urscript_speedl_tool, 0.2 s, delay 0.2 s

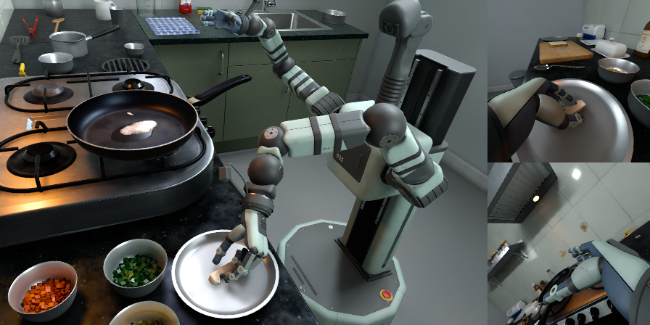R -39 248 1053, 2 -14 -99, -99 -13 0, 81, tips 13 -10 103, 18 89 104, 3 90 105, -11 90 102. L 11 524 416, -64 67 -38, -51 0 86, 19, tips 12 -18 105, 13 -61 105, 5 -37 62, -8 -34 55. Camera 1373, 5 57 82, 100 -9 0

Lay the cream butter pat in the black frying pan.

speedl(in_tool([0.000, 0.000, 0.000, 0.00, 0.00, 0.00]), a=5) # right
rq_move(0) # right
set_thumb([0.000, 0.000, 0.000]) # right
set_index([0.000, 0.000, 0.000]) # right
set_middle([0.000, 0.000, 0.000]) # right
set_ring([0.000, 0.000, 0.000]) # right
speedl(in_tool([-0.009, 0.002, 0.007, 0.00, 0.00, 0.00]), a=5) # left
rq_move(196) # left
set_thumb([0.000, 0.000, 0.000]) # left
set_index([0.000, 0.000, 0.000]) # left
set_middle([0.000, 0.000, 0.000]) # left
set_ring([0.000, 0.000, 0.000]) # left
